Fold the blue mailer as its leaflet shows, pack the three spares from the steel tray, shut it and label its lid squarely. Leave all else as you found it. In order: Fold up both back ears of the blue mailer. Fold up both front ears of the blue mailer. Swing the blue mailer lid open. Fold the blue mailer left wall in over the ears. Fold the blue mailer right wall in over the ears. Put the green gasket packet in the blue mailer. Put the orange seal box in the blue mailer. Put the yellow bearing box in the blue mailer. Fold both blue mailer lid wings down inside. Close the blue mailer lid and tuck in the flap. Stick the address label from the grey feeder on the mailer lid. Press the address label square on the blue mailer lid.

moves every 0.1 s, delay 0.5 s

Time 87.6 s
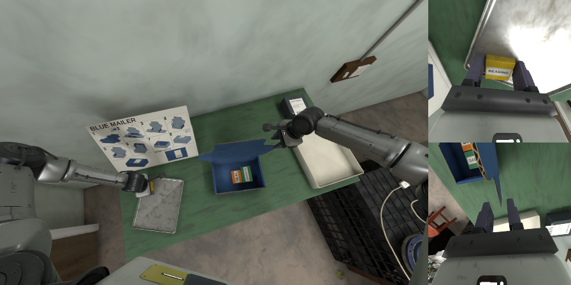C569 R566664313478597496487501599028e620582256 L420719274500600500527500404053e372606275 E513569

L500500500500500500497
hold
hold
hold
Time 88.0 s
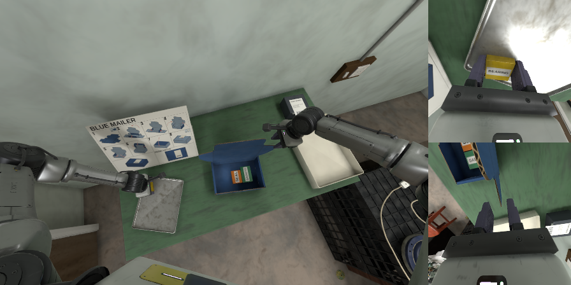C569 R566664313478597496487501599028e620582256 L420719274500600500527500404048e372606275 E513569

L500497500
L500491500
L503482501
L508473501e494485503
L517469501
L527474502500501500500
L536481503500502500500
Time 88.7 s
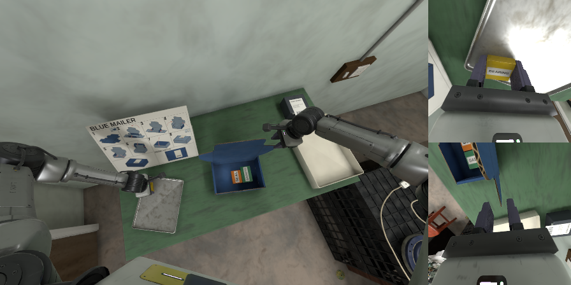C569 R566664313478597496487501599028e620582256 L420718274500600500527500404047e372606275 E513569

L547484504500503500500
L554485504500503500500
L560487505500504500500e541514528
L563489505500504500500e548514530
